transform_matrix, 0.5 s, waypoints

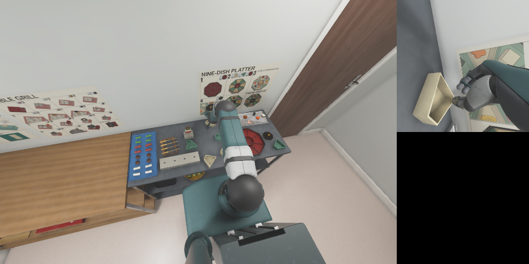R 753 -109 70, 29 -45 -84, 90 42 9, 17, tips 15 31 124, 21 63 125, 4 63 125. Base. Camera 10 159 985, 55 -11 -83, -20 -98 0
matrix: -0.313 0.904 0.293 0.753 0.786 0.419 -0.454 -0.109 -0.533 0.088 -0.842 0.070; gripper: 0.017; thumb: 0.015 0.031 0.124; index: 0.021 0.063 0.125; middle: 0.004 0.063 0.125
base: 0.000 0.000 0.000

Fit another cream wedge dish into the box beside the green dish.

matrix: -0.365 0.872 0.327 0.763 0.730 0.486 -0.480 -0.096 -0.577 0.063 -0.814 0.061
